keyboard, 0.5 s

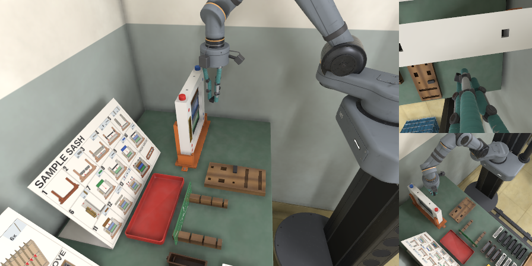R 42 467 786, 0 100 0, -39 0 92, 19. Base. Camera 1468, -2 64 77, 100 3 0

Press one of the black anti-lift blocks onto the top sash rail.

> a40 r93 s37 q15 x18
